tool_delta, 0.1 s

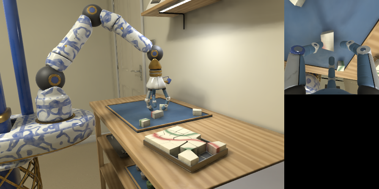R 58 248 927, 0 100 0, 19 0 -98, 50, tips 0 -33 146, 28 16 147, -28 17 147. Base. Camera 310, -1 19 98, 100 4 0

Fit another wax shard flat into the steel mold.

R500487502501500503501t500500500i500500500m500500500 B500500500
